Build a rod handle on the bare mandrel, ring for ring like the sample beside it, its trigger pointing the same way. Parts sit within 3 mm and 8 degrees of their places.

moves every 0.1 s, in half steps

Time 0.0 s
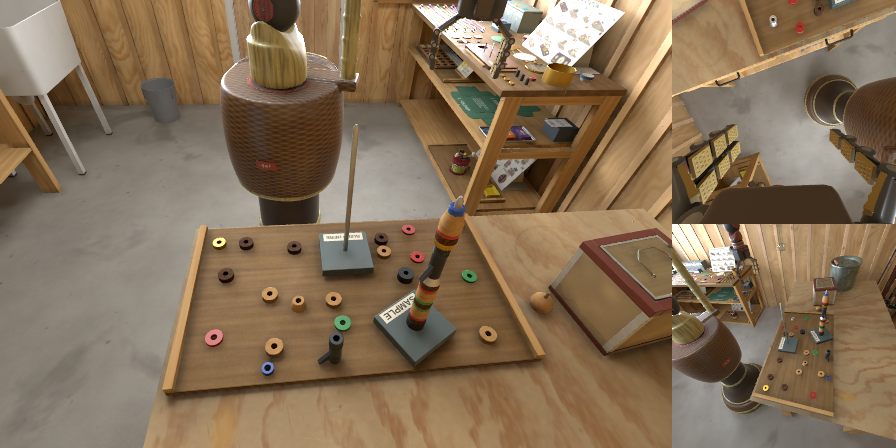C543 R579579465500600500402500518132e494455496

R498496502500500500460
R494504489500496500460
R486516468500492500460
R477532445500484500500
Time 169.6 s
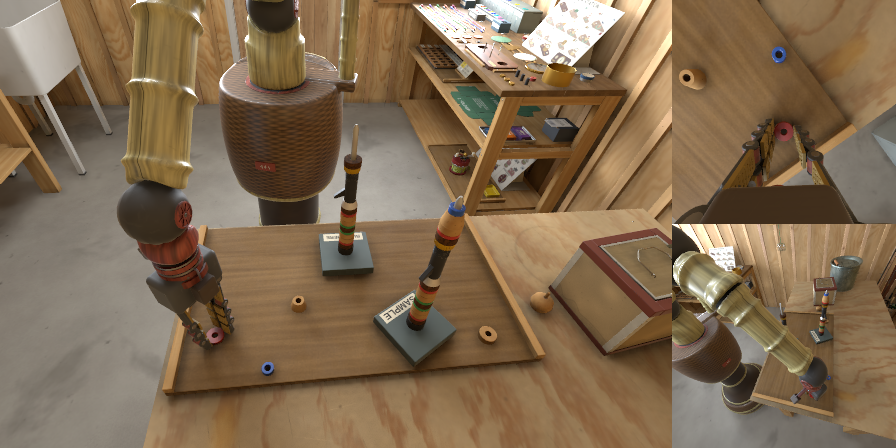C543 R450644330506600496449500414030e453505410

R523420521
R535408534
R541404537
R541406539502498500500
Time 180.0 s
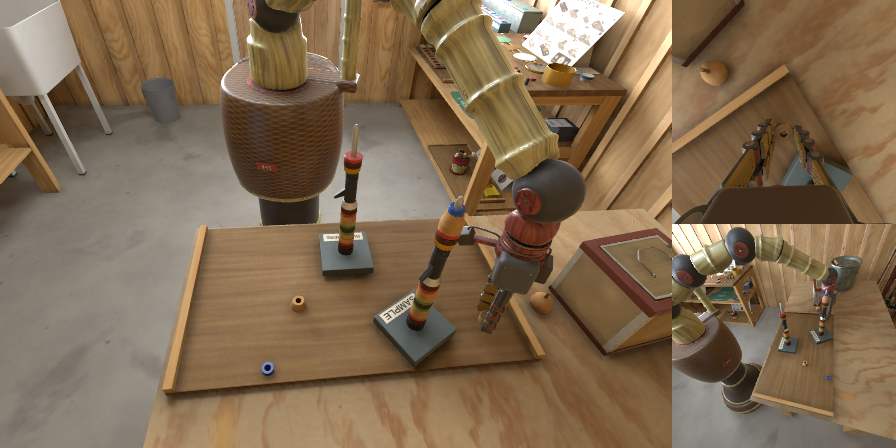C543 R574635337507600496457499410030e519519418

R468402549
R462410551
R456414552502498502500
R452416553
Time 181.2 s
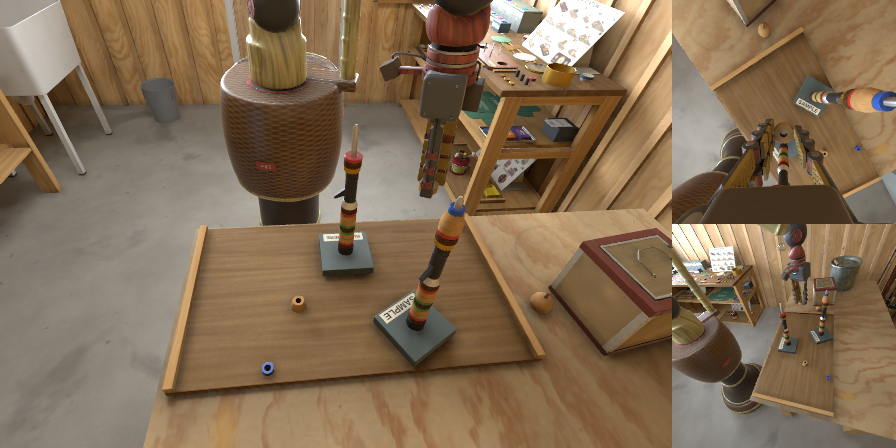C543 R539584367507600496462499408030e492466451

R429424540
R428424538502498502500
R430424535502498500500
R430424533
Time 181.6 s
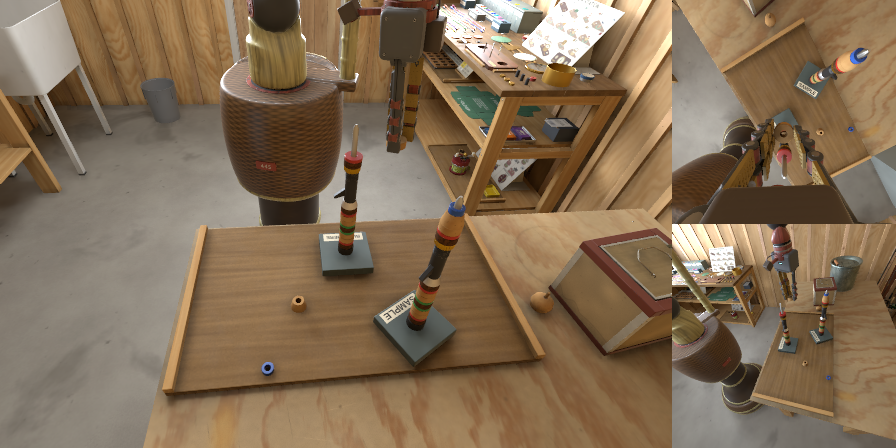C543 R524568375508600497464500407030e482457464

R431426531502498502500
R437430528
R452446520
R468464514
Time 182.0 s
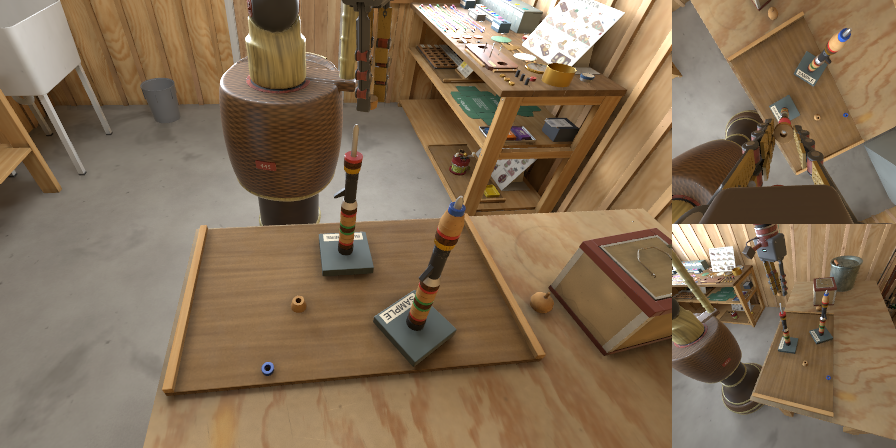C543 R512556380507600497465500406030e474451475

R481480509
R490488503
R494492503
hold
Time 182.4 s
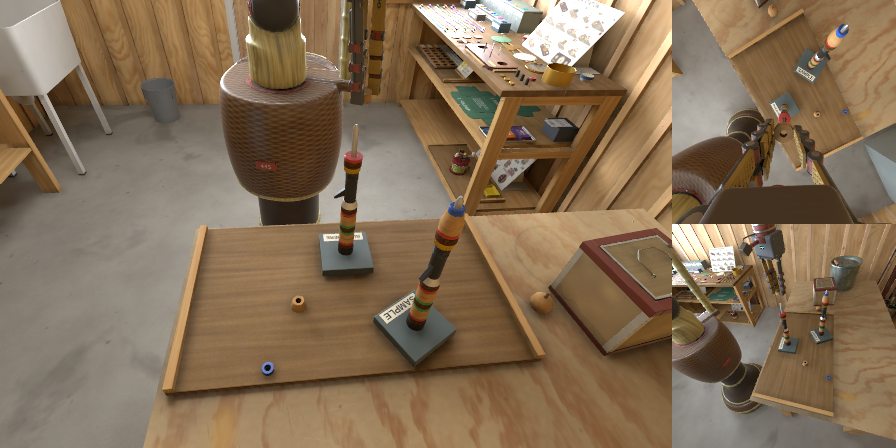C543 R511554381507600498464500407030e473451476

hold
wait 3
R498498502
R500498502
hold
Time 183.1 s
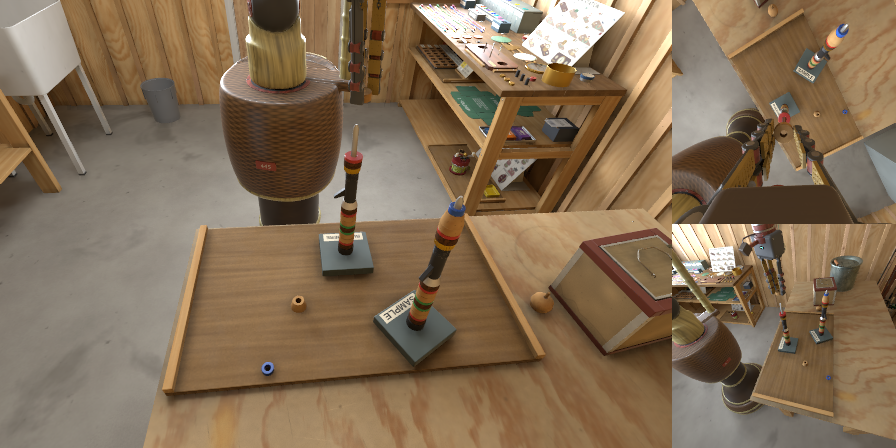C543 R511554381507600498464500407030e473451476

hold
hold
R495518505
R493540505
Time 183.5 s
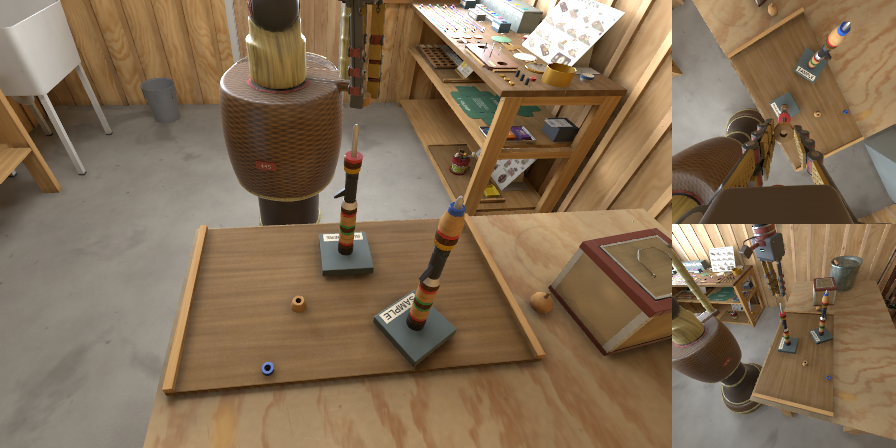C543 R510557381506600498464500407030e473451476

R494544503
R496534503
R497526504
R497520504
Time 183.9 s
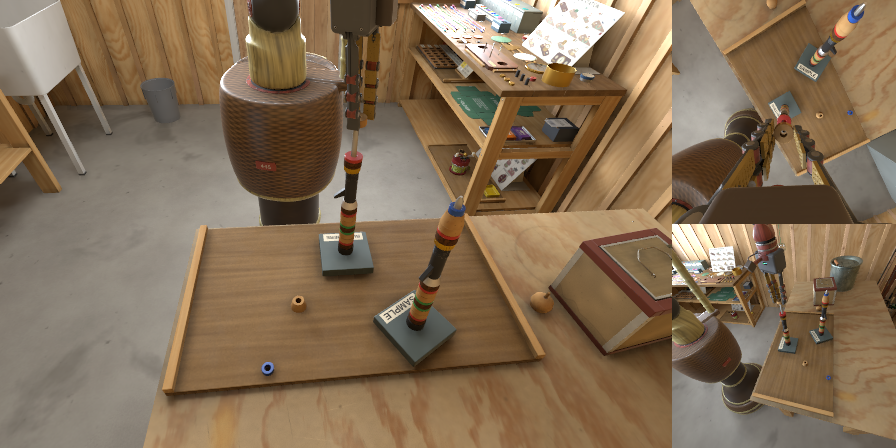C543 R510565381507600498464500407030e474452473

R498516502
R498518502
R498526502
R498534502
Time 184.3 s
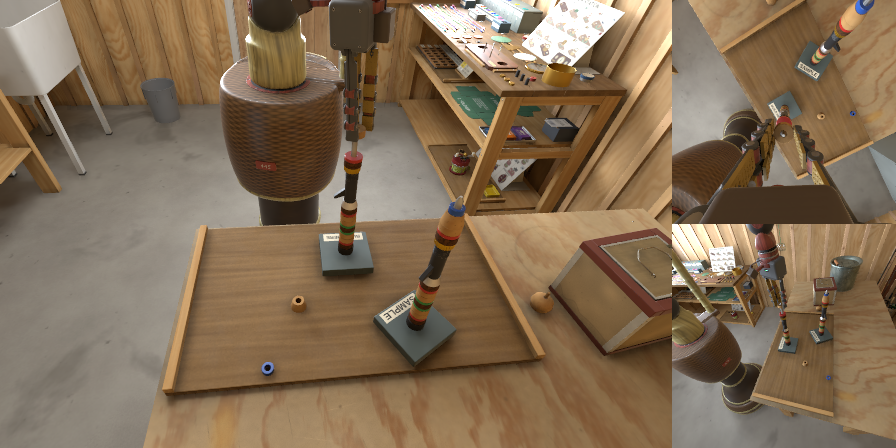C543 R510571381507600498464500407030e475453471

R498540502
R498542502
R498532502
R498518502498500500511
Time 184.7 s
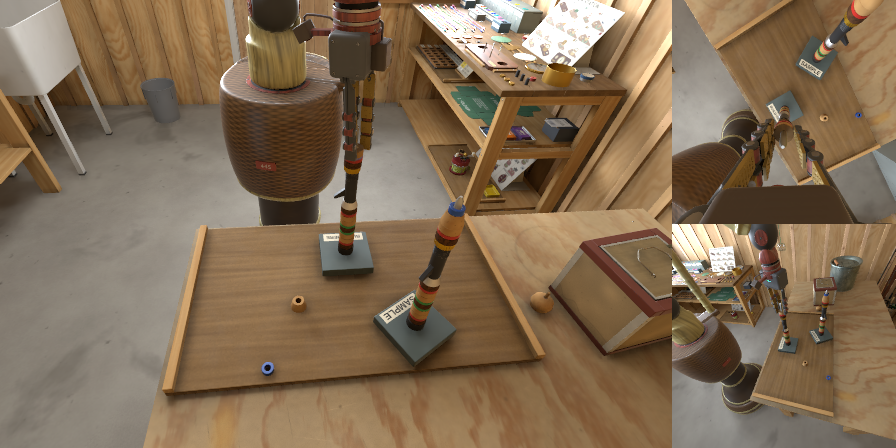C543 R510579381506600498465500407030e476455467

R498506502
hold
hold
hold
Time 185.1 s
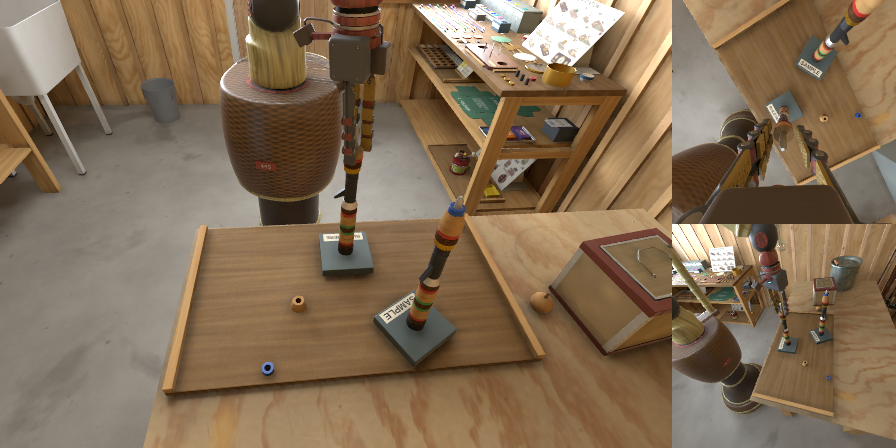C543 R510580381506600497465500406041e476456467

hold
hold
hold
R481482513500500500504
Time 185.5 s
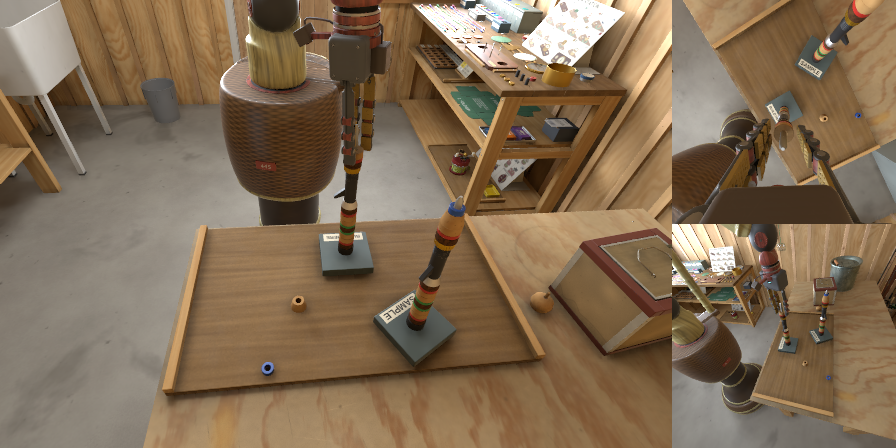C543 R510580381506600497465500406042e476455467

R462472521
R442484532
R430508535
R436538520
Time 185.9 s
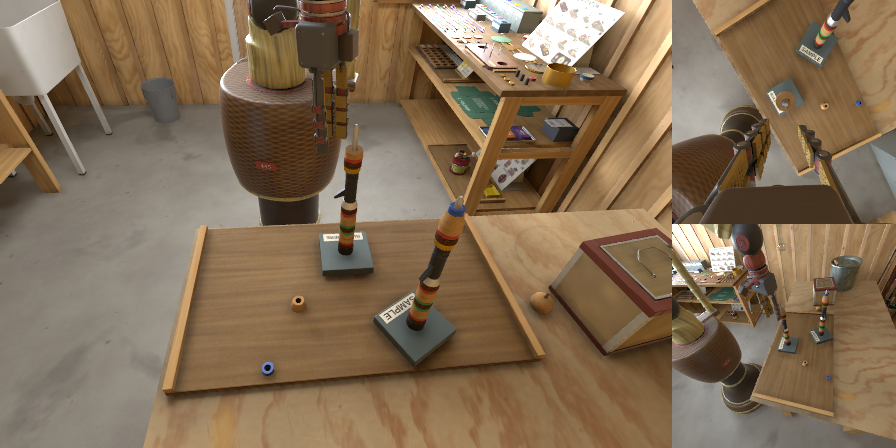C543 R497579387507600497464500407046e471453474

R451562496
R466582472
R478588454500500500500
R485586446
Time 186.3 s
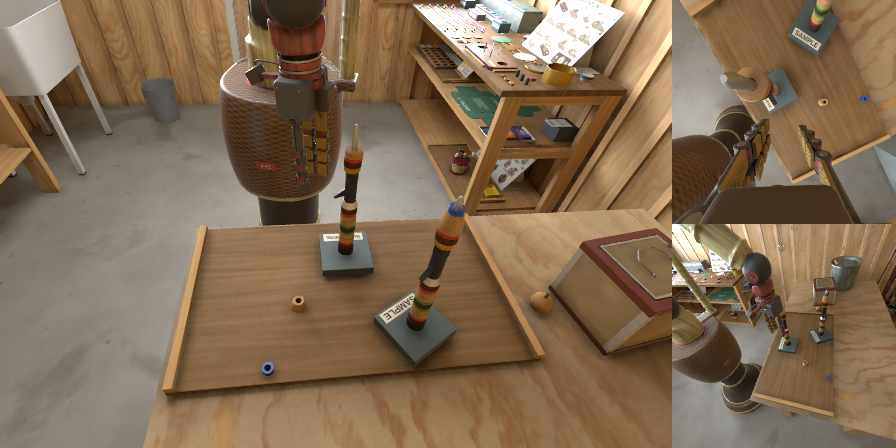C543 R491598379507600498465501406046e471459461

R489582443
R490580439
R491578435
R491578431
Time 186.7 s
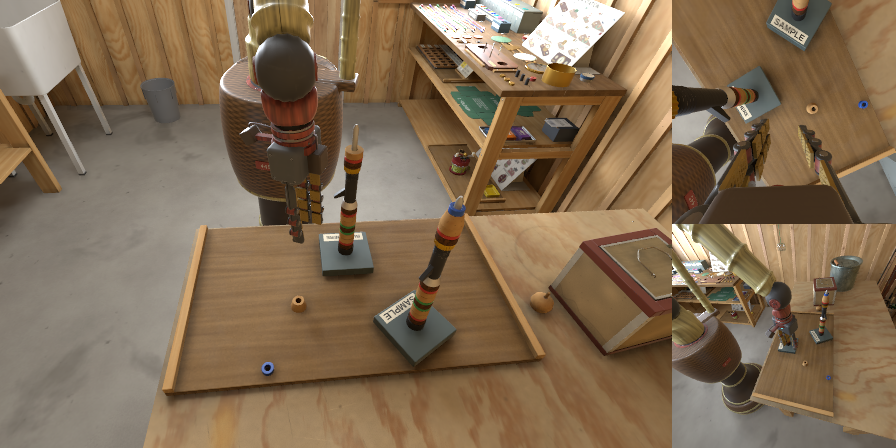C543 R489616365507600498465501406046e472471442

R493576430
R491574433
R492568437
R492550453
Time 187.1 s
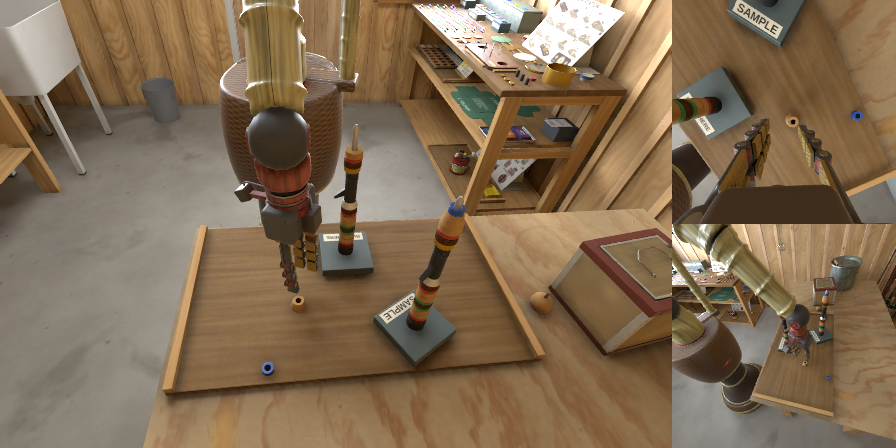C543 R487633351507600499465501406046e473486426

R496530470
R498514486
R499506494
hold
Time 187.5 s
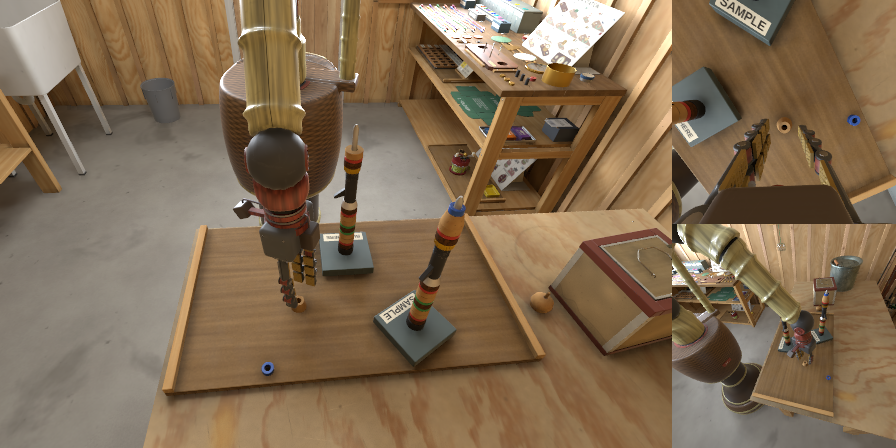C543 R486636348507600498465500406046e473491422

hold
hold
R498496502
R498498502
R499512504
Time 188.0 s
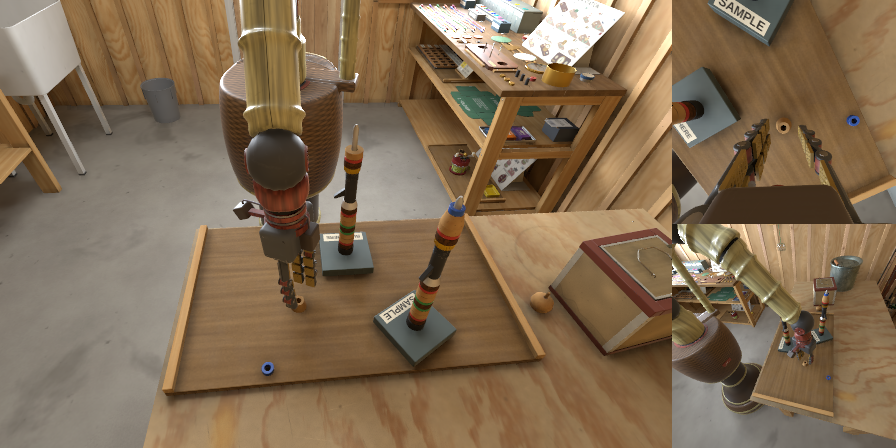C543 R486637347507600497465500406046e473491422

R499528506
R499536504
R498534502
R497528504
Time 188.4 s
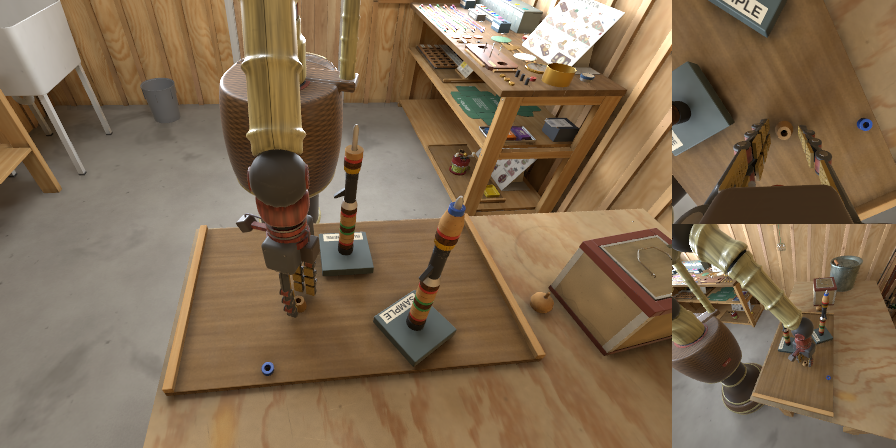C543 R486645348507600498465500406046e473496419

R499516504500500500479
R498506502
R498502502
hold
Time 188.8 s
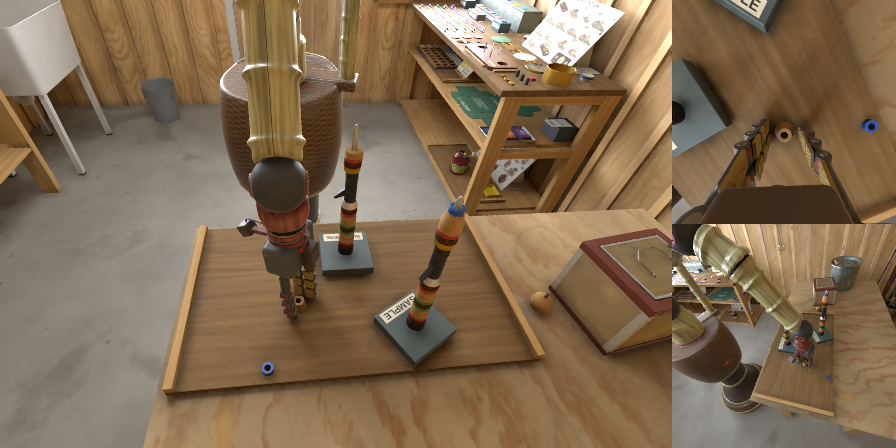C543 R486647348507600498465500406046e473498418

hold
hold
hold
hold
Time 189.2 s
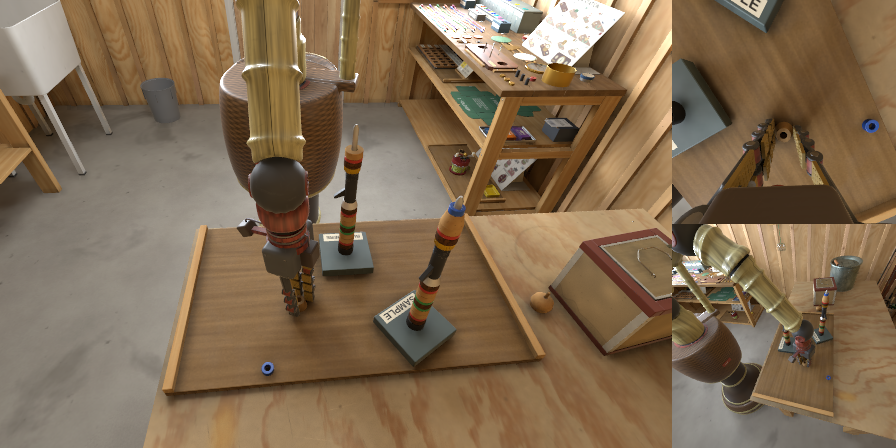C543 R486647348507600498465501407029e473498417

hold
R500472502
R503442504498498500494
R507410507
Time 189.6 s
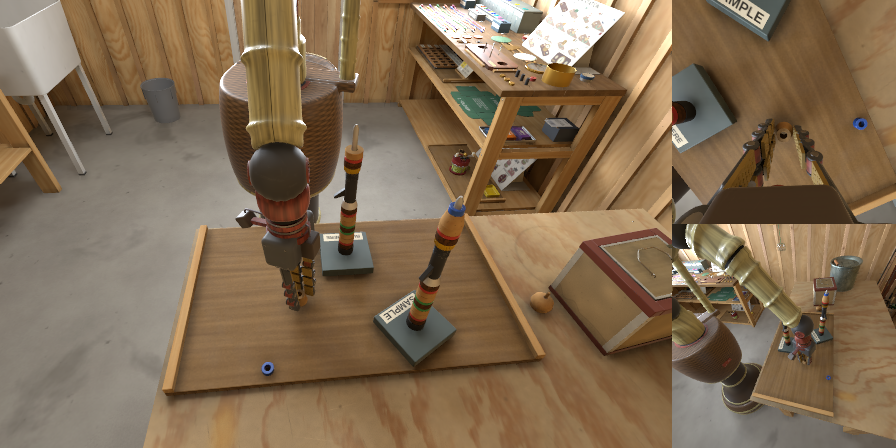C543 R487639348506600497465500406029e473494420

R512396515500500500500
R514388514
R516388514
R516388514
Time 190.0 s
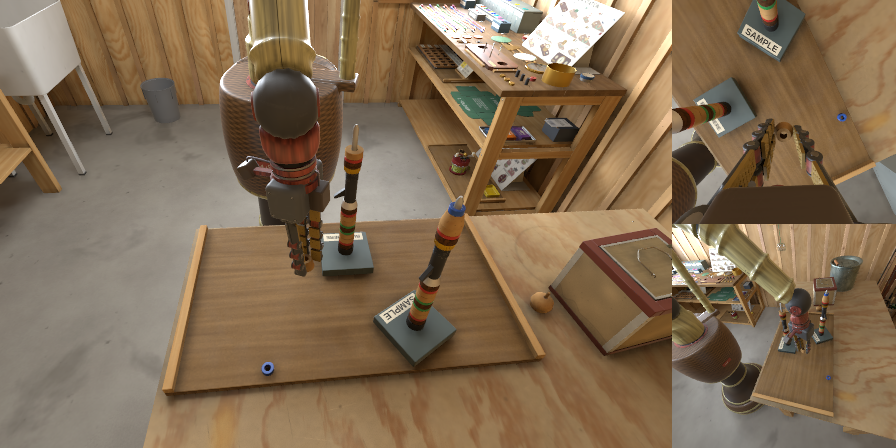C543 R490616351506600497465499406029e474480431

R516390516
R518388518
R521388519
R521390523
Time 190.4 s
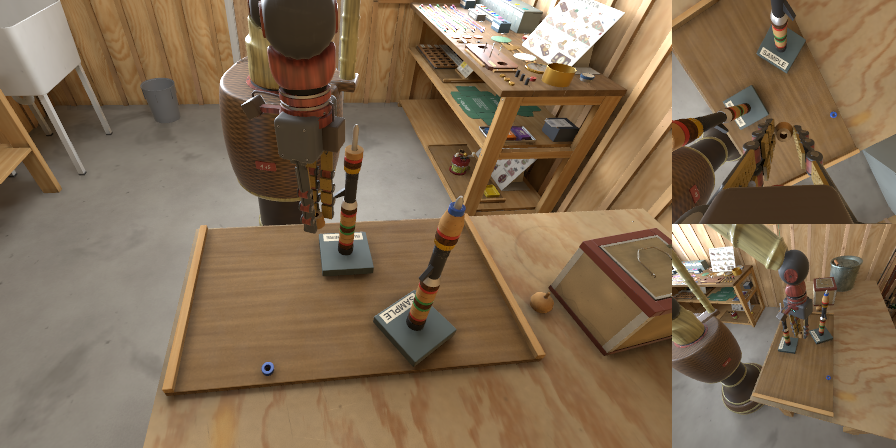C543 R495593355506600497465499406029e474469443

R522392527
R525396533
R525398539
R529404551
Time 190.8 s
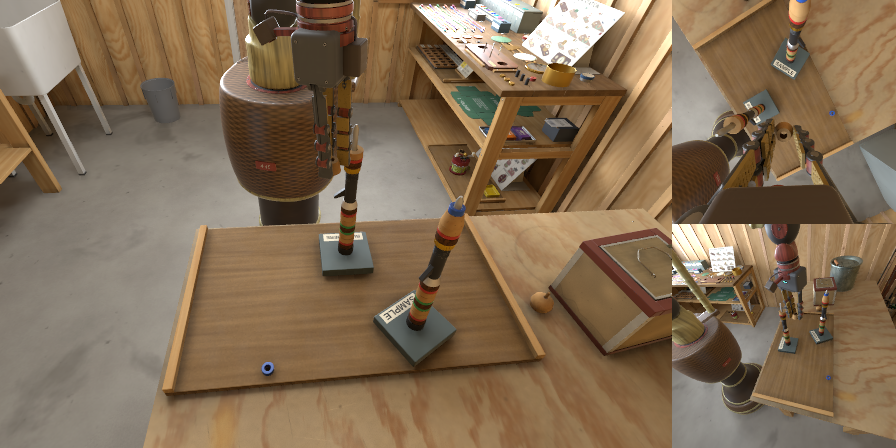C543 R500571362506600497465499406029e474460456

R534410560
R537424570
R536438572
R528458559
